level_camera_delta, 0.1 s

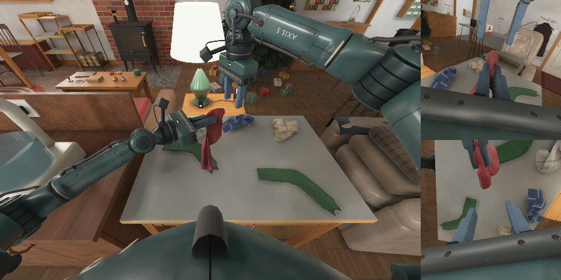R 70 248 425, 0 100 -1, -47 1 88, 50. L 3 293 388, 88 1 47, 47 0 -88, 7. Base. Head 0 45. Camera 1321, 0 71 71, 100 0 0

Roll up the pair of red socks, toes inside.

R514491508500500500500 L500500500500500500498 B500500500
